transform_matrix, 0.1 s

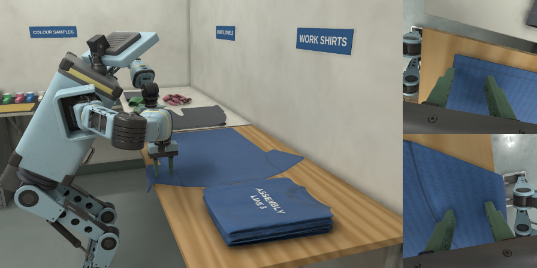R 345 -293 22, 1 1 -100, -100 -2 -1, 45. L 386 228 48, 0 -1 -100, 100 1 0, 45. Base. Camera 119 -1558 588, 28 91 -30, 96 -29 -1
right matrix: 0.017 -1.000 0.006 0.345 -1.000 -0.017 0.007 -0.293 -0.007 -0.006 -1.000 0.022; gripper: 0.045
left matrix: -0.013 1.000 -0.003 0.386 1.000 0.013 -0.010 0.228 -0.010 -0.003 -1.000 0.048; gripper: 0.045
base: 0.000 0.000 0.000

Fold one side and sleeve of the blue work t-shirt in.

right matrix: 0.017 -1.000 0.007 0.345 -1.000 -0.017 0.007 -0.293 -0.007 -0.007 -1.000 0.017
